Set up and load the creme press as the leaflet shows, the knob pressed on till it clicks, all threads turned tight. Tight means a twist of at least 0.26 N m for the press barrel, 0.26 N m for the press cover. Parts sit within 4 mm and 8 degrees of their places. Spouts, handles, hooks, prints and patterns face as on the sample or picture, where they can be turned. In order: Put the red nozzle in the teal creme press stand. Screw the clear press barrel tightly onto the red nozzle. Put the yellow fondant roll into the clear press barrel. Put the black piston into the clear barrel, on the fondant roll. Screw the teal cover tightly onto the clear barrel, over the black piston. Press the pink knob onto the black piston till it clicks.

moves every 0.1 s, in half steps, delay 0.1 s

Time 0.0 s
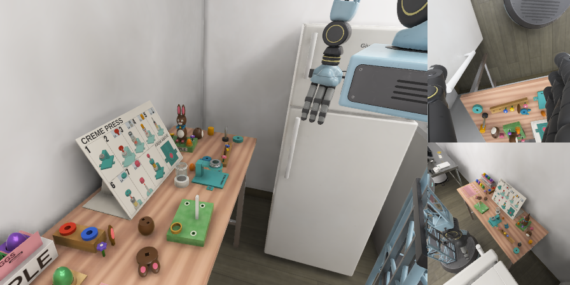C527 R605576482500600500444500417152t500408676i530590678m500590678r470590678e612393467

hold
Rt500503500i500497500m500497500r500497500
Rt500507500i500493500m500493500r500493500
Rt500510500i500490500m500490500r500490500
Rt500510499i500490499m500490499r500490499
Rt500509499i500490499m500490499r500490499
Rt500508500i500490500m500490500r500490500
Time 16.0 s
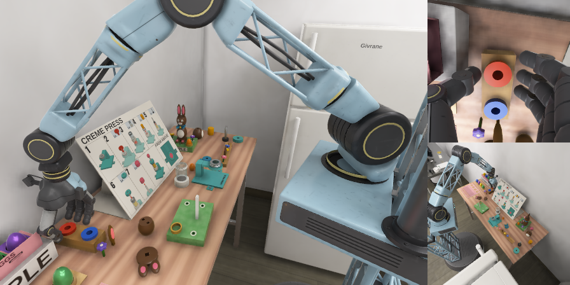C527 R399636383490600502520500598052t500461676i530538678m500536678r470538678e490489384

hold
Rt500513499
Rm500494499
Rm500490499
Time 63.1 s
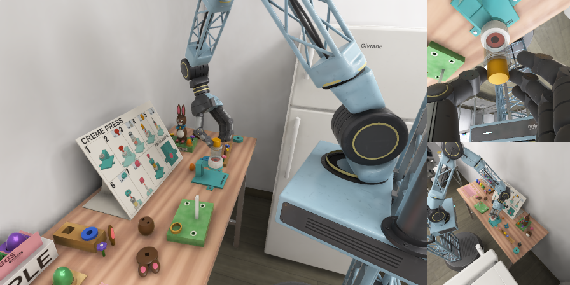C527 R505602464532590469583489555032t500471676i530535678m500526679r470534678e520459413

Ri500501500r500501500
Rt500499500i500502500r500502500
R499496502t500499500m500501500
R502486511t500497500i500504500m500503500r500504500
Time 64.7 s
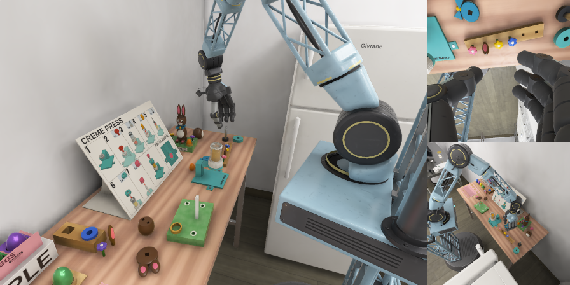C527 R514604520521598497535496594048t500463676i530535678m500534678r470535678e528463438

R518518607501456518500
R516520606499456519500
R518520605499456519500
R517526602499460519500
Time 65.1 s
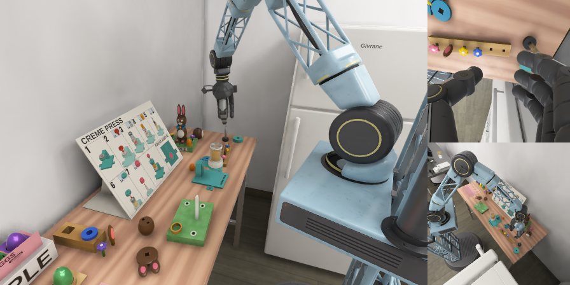C527 R517608542509600500505499600048t500463676i530535678m500534678r470534678e537467455

R517532599498464516500
R512536578499474512500
R507534552499482509500
R501522523
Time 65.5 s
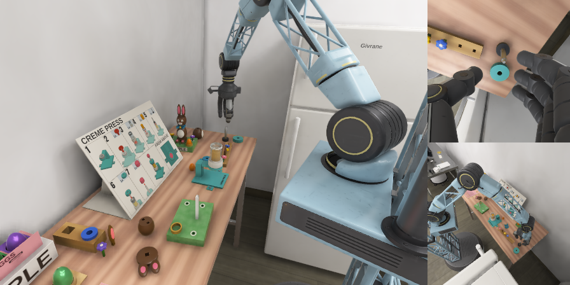C527 R520614558501600500485501599048t500463676i530535678m500534678r470534678e544475470

hold
hold
hold
R500500500
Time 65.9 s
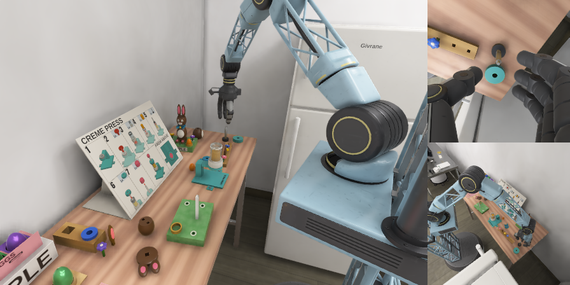C527 R520615559500600500484500599048t500463676i530535678m500534678r470534678e545476471

R500502500t500501500i500499500m500499500
R500520500t500504500i500496500m500496500r500496500
R498544499t500506499i500497500m500497500r500497500
R498564499t500501500i500500501m500500501r500500501
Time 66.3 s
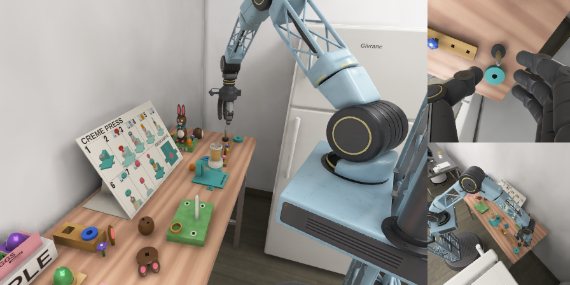C527 R520619559500600500484500599043t500466676i530532678m500532678r470532678e544478472

R498568499t500502500i500499500m500499500r500498500
R498556499t500508498i500495499m500495499r500496499
R498544499t500500501i500499500m500498500r500499500
R500530500t500499500i500499500r500499500
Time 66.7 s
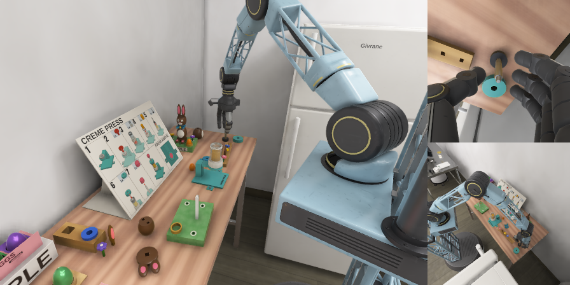C527 R519631559500600500484500599036t500470675i530530678m500529678r470530677e542484477

R503522500t500497501r500501501
R503512500
R500504500
hold
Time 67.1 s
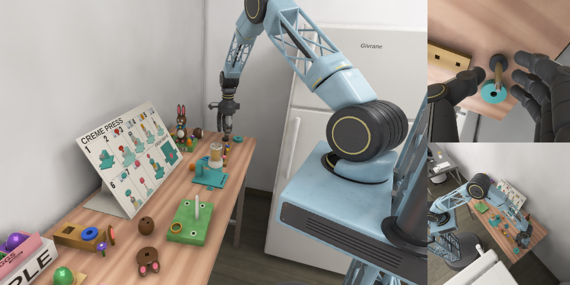C527 R519634559500600500484500599040t500467676i530530678m500530678r470531678e541486478

hold
Rt500508500m500492500
Rt500516500m500491501
Rm500490500
Rm500489499
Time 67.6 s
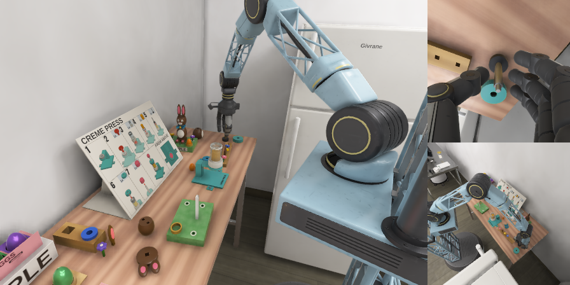C527 R519634559500600500484500599020t500479676i530530678m500522679r470531678e541486478

Rm500492499
hold
Rm500497500
Rt500502500m500496500
Rm500495499
Rt500504499m500494498
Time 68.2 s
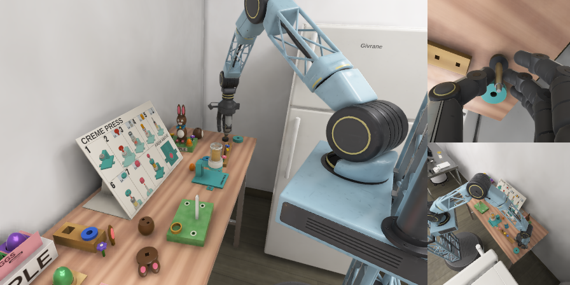C527 R519634559500600500484500599009t500483676i530530678m500515679r470531678e541486478

Rm500494498
Rt500505498m500493497
R500496500
R500480500
R500456500
R501426496
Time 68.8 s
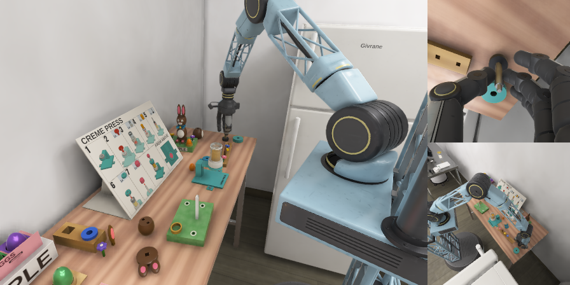C527 R519632559500600500484500599008t500483676i530530678m500515678r470531678e542484476

R498406489
R494398471500498500500
R491406449500496500500
R489420427500494497500
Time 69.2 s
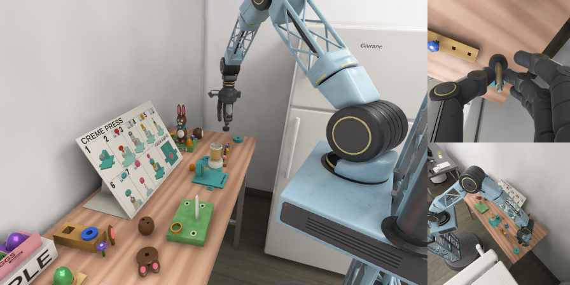C527 R519613555499600500483499599008t500483676i530530678m500515678r470531678e545471466

R488434415500492497500
R485446405498490499500
R486454401498490499500
R486460398498492499500
